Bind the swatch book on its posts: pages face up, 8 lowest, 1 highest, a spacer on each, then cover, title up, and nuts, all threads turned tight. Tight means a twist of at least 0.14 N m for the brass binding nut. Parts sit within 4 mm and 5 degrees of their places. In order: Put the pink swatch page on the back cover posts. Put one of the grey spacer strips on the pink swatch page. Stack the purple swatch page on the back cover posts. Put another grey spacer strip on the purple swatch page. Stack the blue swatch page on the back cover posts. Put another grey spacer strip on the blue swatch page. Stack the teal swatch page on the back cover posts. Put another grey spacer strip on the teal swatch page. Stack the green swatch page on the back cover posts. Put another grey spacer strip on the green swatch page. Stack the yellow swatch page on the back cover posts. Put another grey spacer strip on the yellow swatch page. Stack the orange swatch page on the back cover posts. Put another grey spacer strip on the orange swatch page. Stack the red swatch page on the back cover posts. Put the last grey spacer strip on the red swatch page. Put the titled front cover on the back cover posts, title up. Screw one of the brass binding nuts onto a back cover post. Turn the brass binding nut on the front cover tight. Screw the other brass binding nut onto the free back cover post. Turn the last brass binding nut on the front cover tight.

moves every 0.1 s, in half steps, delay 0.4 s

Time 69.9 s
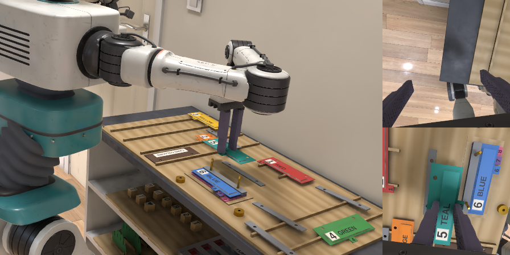C520 R537630557501600501419501441027e543564485 L441614646500600500579500439128e368552660

R498504491
hold
hold
hold
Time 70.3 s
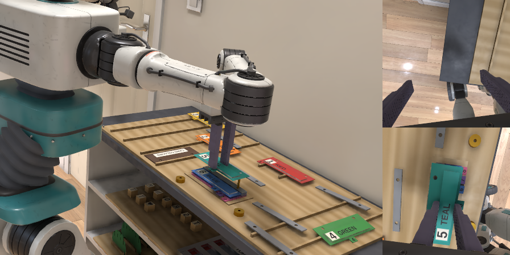C520 R532632539500600501419501441027e532563464 L441614646500600500579500439128e368552660

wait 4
R500500500501500498500
R500502500
R500506500
R500510500
R500512500
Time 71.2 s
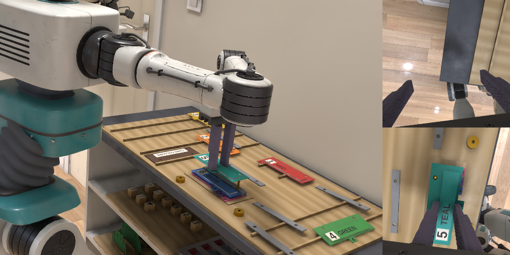C520 R532633538500600500419500441027e532563463 L441614646500600500579500439128e368552660

R498512499
R500512500
R500510500502500501500
R500510500
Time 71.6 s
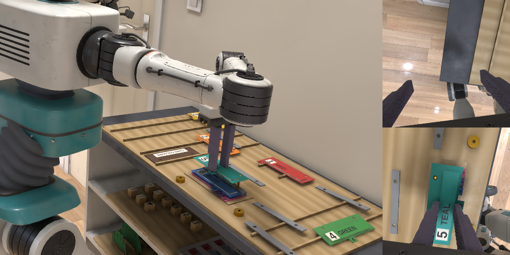C520 R532634538501600500419501441027e531563463 L441614646500600500579500439128e368552660

R500512500
R500512500
R500510500
R500510500
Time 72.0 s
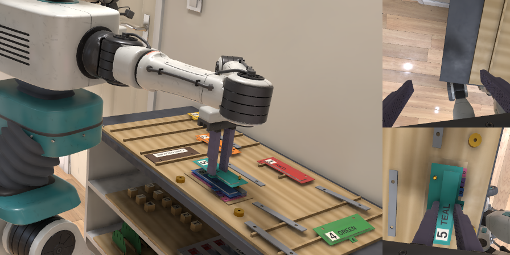C520 R532636538501600501419501441027e531563463 L441614646500600500579500439128e368552660

R500512500
R500512500
R500510500
R500508500
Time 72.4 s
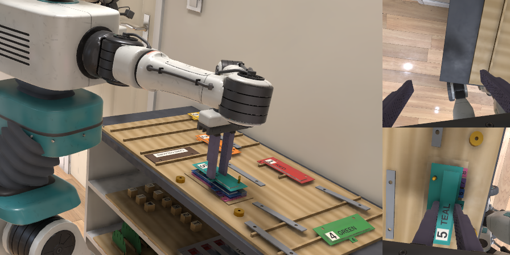C520 R531639538500600501419501441027e531564463 L441614646500600500579500439128e368552660

hold
hold
hold
R500500500500500500510
